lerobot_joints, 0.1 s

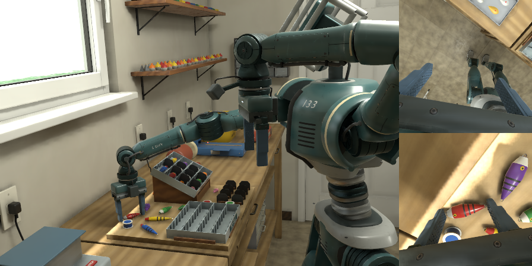R joints 79 13 -103 22 -80 74 -110, 637 -250 34, -1 1 -100, -87 -49 0, 72. L joints -5 127 31 121 -46 88 -137, 314 274 375, 0 0 -100, 0 -100 0, 110. Torso joints 490. Base. Camera 489 1078 603, -7 -97 -22, -100 9 -5
{"right_j1.pos": 78.8, "right_j2.pos": 12.8, "right_j3.pos": -102.8, "right_j4.pos": 22.2, "right_j5.pos": -79.5, "right_j6.pos": 74.4, "right_j7.pos": -110.4, "right_grip.pos": 65, "left_j1.pos": -5.2, "left_j2.pos": 127.4, "left_j3.pos": 31.3, "left_j4.pos": 121.5, "left_j5.pos": -46.4, "left_j6.pos": 88.2, "left_j7.pos": -136.8, "left_grip.pos": 100, "t1.pos": 489.9, "forward.pos": 0.0, "left.pos": 0.0, "turn_left.pos": 0.0}

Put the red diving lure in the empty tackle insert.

{"right_j1.pos": 78.8, "right_j2.pos": 12.9, "right_j3.pos": -102.8, "right_j4.pos": 22.4, "right_j5.pos": -79.5, "right_j6.pos": 74.4, "right_j7.pos": -110.4, "right_grip.pos": 30, "left_j1.pos": -5.2, "left_j2.pos": 127.4, "left_j3.pos": 31.3, "left_j4.pos": 121.5, "left_j5.pos": -46.3, "left_j6.pos": 88.2, "left_j7.pos": -136.8, "left_grip.pos": 100, "t1.pos": 489.9, "forward.pos": 0.0, "left.pos": 0.0, "turn_left.pos": 0.0}
